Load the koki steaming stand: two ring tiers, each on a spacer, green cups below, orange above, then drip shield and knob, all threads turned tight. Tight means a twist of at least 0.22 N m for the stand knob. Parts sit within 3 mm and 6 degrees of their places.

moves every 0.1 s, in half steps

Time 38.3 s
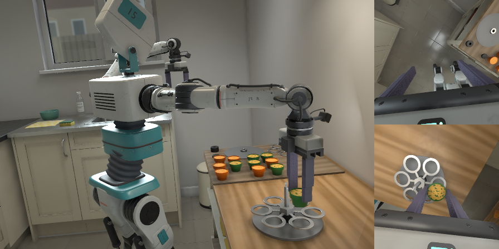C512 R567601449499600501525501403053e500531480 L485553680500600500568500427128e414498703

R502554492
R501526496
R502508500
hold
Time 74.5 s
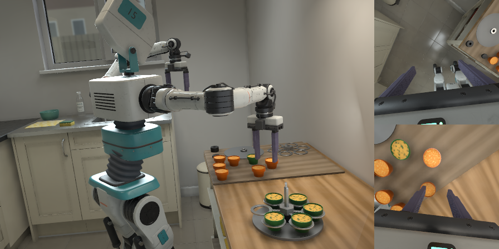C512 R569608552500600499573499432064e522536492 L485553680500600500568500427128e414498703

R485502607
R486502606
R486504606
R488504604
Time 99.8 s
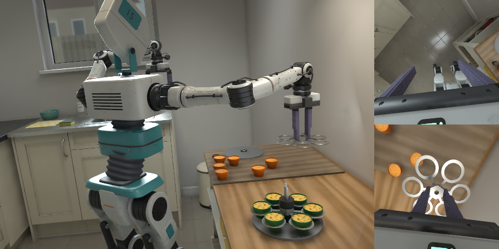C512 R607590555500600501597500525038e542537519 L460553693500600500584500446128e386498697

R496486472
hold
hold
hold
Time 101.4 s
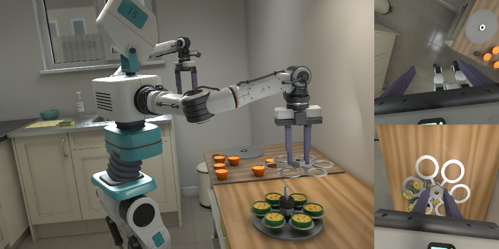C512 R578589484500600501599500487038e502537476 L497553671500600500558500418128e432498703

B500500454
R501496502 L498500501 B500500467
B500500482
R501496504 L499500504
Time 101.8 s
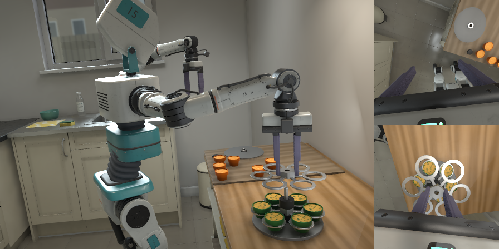C512 R564589465500600501597500475038e490537469 L507553661500600500547500412128e444498702

R501496504 L499500504
R501496502
hold
hold
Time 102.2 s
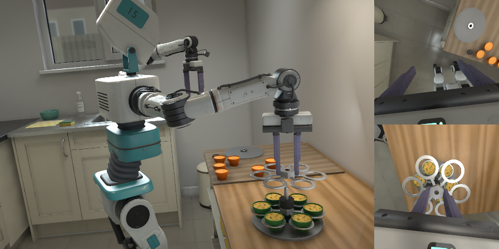C512 R564589466500600500597500475038e491537469 L506553662500600500547500412128e444498702

hold
hold
R495508497
R491522494
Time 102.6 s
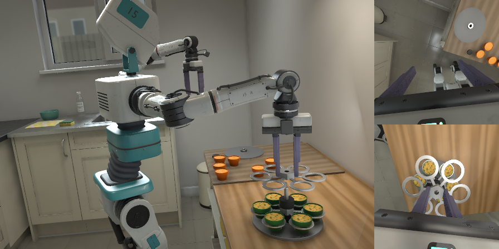C512 R564591466500600500597500475038e490537469 L507553662500600500547500412128e444498702

R493532494500502500500
R497536497
R498530500
R500520500
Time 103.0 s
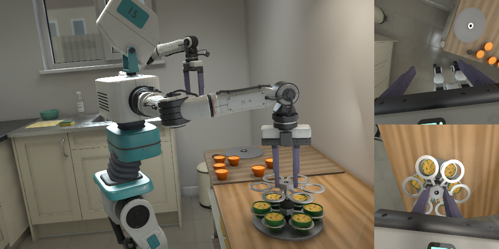C512 R563598465500600500597500474038e488536468 L507553662500600500547500412128e444498702

R500508500
hold
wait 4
R501494502
hold
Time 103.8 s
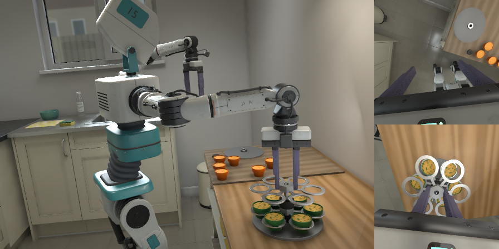C512 R563599465500600500597500474038e488536468 L506553662500600500547500412128e444498702

hold
hold
R500512500
R500528500
R500532500
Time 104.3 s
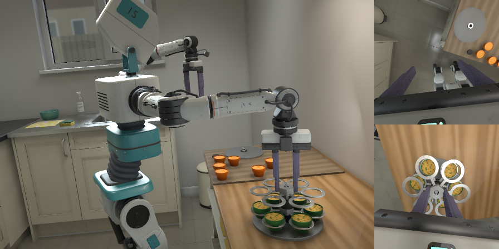C512 R563602465500600500597500474038e488536468 L506553662500600500547500412128e444498702

R500526502498500500516
R500514500
R500502500500500500500
hold
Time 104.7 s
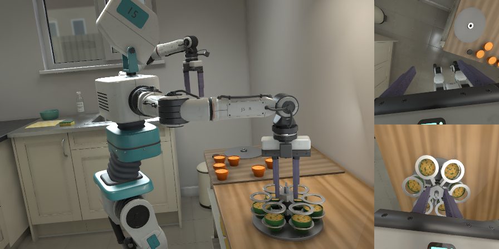C512 R563606465500600500597500474038e488536468 L506553662500600500547500412128e444498702

hold
hold
R500496502
R500478508
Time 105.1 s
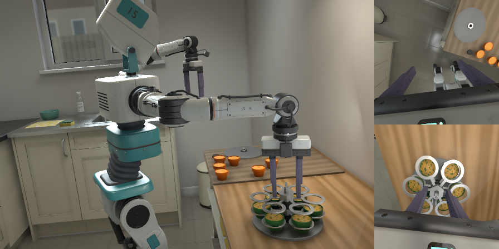C512 R563606465500600500597500474054e488536468 L506553662500600500547500412128e444498702

R500462518
R498470551
R499488586
R498504604
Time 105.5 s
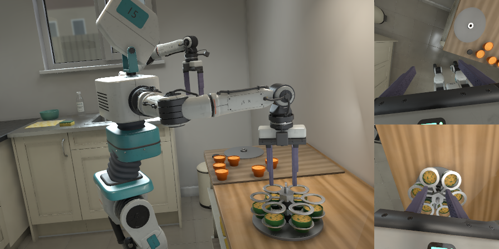C512 R563600476500600500597500474054e488536468 L506553662500600500547500412128e444498702

R498512606500500500510
R496516606
R496518606
R498518608
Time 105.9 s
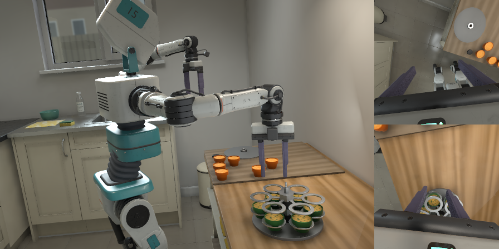C512 R563603499501600499597499474064e493537470 L506553662500600500547500412128e444498702

R499516609502502500500
R498516606
R498518606
R498518606
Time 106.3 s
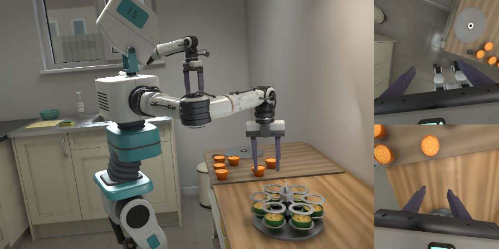C512 R563607523501600499596499473064e504540475 L506553662500600500547500412128e444498702

R498516606
R497516602e557512546
R498518596e555508548
R498518578502500500500
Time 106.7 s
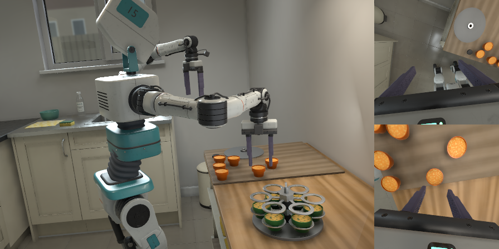C512 R562611545500600499596499473064e517543485 L506553662500600500547500412128e444498702

R500516553
R500508527
hold
R500500500
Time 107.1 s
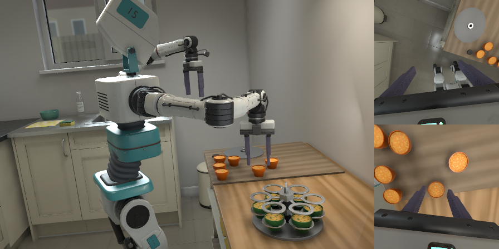C512 R562613552500600500596500473064e521544490 L506553662500600500547500412128e444498702

hold
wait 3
R499500498
hold
R500502500
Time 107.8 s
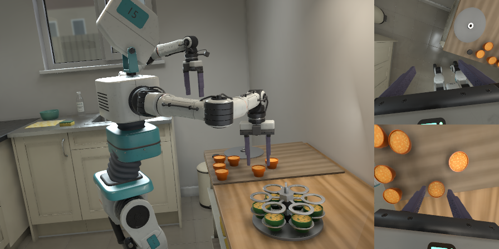C512 R562613552500600500596500473064e520544489 L506553662500600500547500412128e444498702

hold
hold
R500512500
R500524500
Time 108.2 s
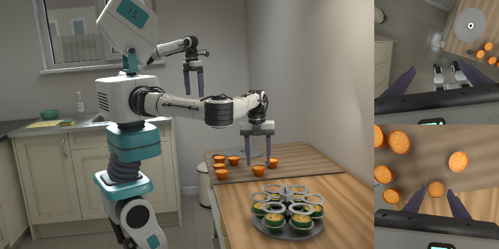C512 R562614552500600500596500473064e521545489 L506553662500600500547500412128e444498702

R500526500
R500522500
R500512500
hold
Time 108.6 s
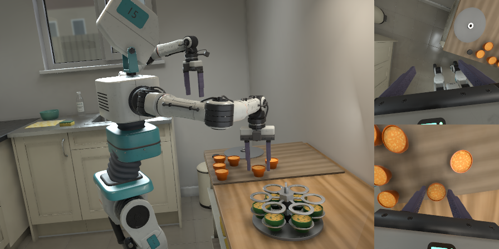C512 R562619552500600500596500473064e521546490 L506553662500600500547500412128e444498702

hold
R500500500500500500486
hold
hold
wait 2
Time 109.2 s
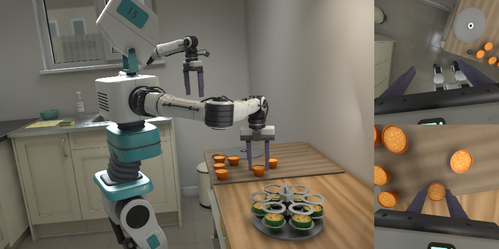C512 R562619552500600500596500473053e521546490 L506553662500600500547500412128e444498702

hold
R499490494
R500472484
R502456464
R504450437
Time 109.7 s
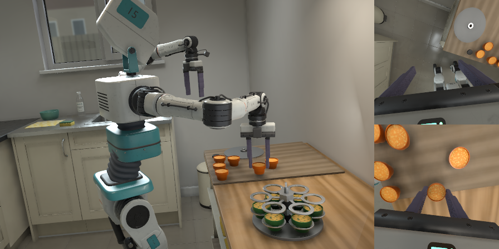C512 R562613548500600500596500473053e518544487 L506553662500600500547500412128e444498702

R505454417
R507458409
R507460407
R506462405
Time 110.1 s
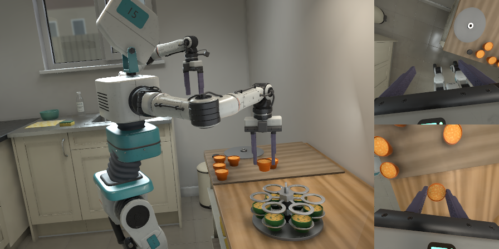C512 R563604529500600501596500473053e508541478 L506553662500600500547500412128e444498702

R506462405
R506462405
R506462405
R508464405
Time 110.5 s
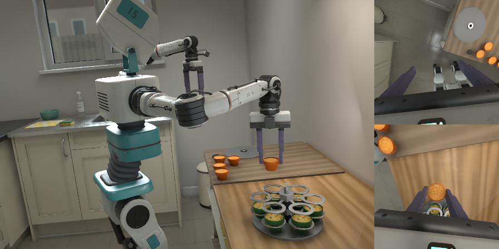C512 R564596508500600501596500473053e499538472 L506553662500600500547500412128e444498702

R508464405
R506464405
R506464403
R506468403
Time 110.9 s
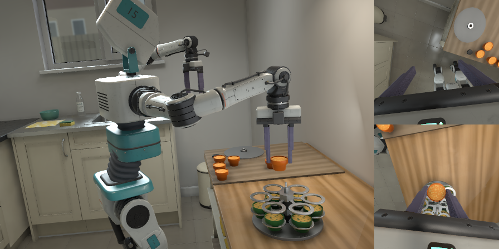C512 R566588487500600501596500473053e494537470 L506553662500600500547500412128e444498702

R507476401
R507482399
R507492399
R507506399
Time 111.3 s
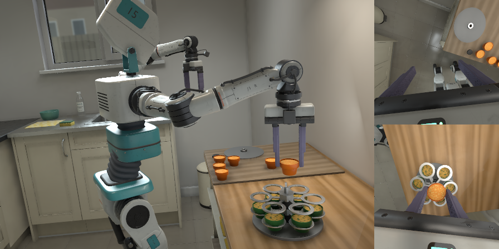C512 R567584465500600501596501473053e495537471 L506553662500600500547500412128e444498702

R509526410
R508552428
R506562448
R503554470
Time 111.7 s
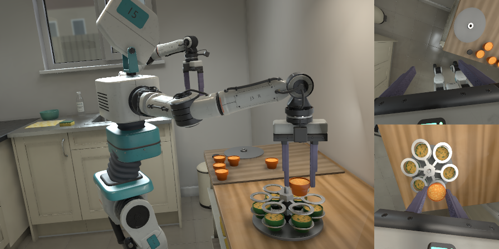C512 R568593449500600501596501473053e497537472 L506553662500600500547500412128e444498702

R501536488
R501516496
hold
hold
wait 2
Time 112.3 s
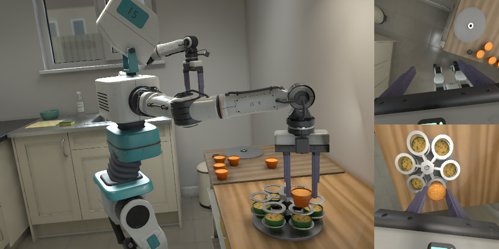C512 R568598448500600500596500473053e497537472 L506553662500600500547500412128e444498702

hold
R501498502
hold
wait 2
R500510500
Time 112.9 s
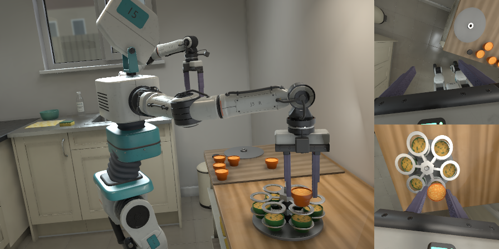C512 R568598448500600500596500473053e497537472 L506553662500600500547500412128e444498702

R500520502
R500528502
R498534500
R498530500
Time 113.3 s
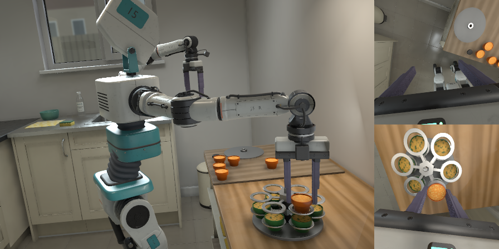C512 R568604448500600500596500473053e497538471 L506553662500600500547500412128e444498702

R500522500500500500511
R500510500
hold
hold
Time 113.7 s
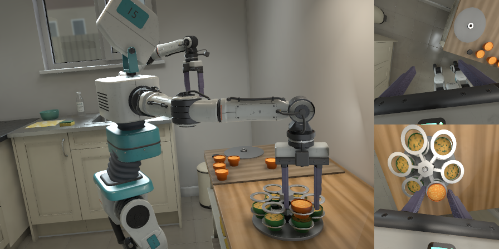C512 R568606448500600500596500473064e497538471 L506553662500600500547500412128e444498702

R500496500
R500476500
R497454505
R487440530e478500489
